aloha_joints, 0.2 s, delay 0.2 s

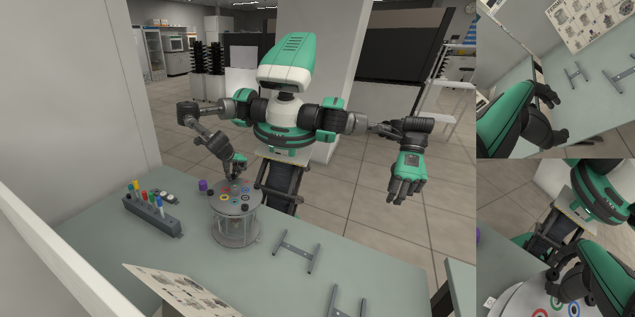R joints 105 33 -93 93 129 -104 -111, 400 -93 205, 1 1 -100, -100 9 -1, 25, tips 15 27 124, 24 68 126, 6 67 125, -10 40 66, -21 39 60. L joints 120 122 -86 132 90 -76 11, 340 440 264, 0 -1 -100, -100 -1 0, 46, tips 15 -16 124, 24 -77 125, 6 -77 125, -10 -40 66, -22 -39 60. Torso joints 216. Base. Camera 1019 253 703, -76 -40 -51, -46 89 -1
[2.088, 2.127, -1.509, 2.303, 1.562, -1.331, 0.189, 0.48, 0.015, -0.016, 0.124, 0.024, -0.077, 0.125, 0.006, -0.077, 0.125, -0.010, -0.040, 0.066, -0.022, -0.039, 0.060, 1.841, 0.582, -1.629, 1.631, 2.256, -1.818, -1.935, 0.26, 0.015, 0.027, 0.124, 0.024, 0.068, 0.126, 0.006, 0.067, 0.125, -0.010, 0.040, 0.066, -0.021, 0.039, 0.060, 0.216, 0.000, 0.000, 0.000]

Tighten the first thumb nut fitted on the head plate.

[2.088, 2.127, -1.508, 2.304, 1.561, -1.332, 0.190, 0.48, 0.015, -0.017, 0.124, 0.024, -0.077, 0.125, 0.006, -0.077, 0.125, -0.010, -0.041, 0.066, -0.021, -0.039, 0.060, 1.840, 0.590, -1.627, 1.646, 2.256, -1.815, -1.929, 0.25, 0.015, 0.027, 0.124, 0.024, 0.067, 0.125, 0.006, 0.067, 0.125, -0.010, 0.040, 0.066, -0.021, 0.039, 0.060, 0.216, 0.000, 0.000, 0.000]
